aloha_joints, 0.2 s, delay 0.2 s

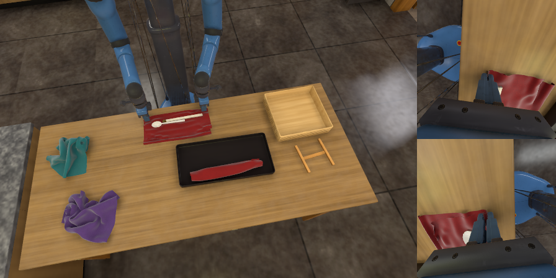R joints -10 -23 117 -1 -91 -81, 299 -181 13, 5 0 -100, -100 0 -5, 9. L joints -21 -21 115 -1 -91 -69, 300 133 14, 6 -1 -100, 100 -1 6, 2. Torso joints 757. Base. Camera 1029 44 1121, -44 6 -90, 19 98 -2
[-0.371, -0.369, 2.014, -0.015, -1.589, -1.207, 0.02, -0.168, -0.404, 2.037, -0.012, -1.582, -1.405, 0.09, 0.757, 0.000, 0.000, 0.000]

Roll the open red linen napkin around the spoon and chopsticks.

[-0.366, -0.354, 2.018, -0.017, -1.620, -1.214, 0.03, -0.163, -0.397, 2.047, -0.011, -1.601, -1.410, 0.07, 0.757, 0.000, 0.000, 0.000]
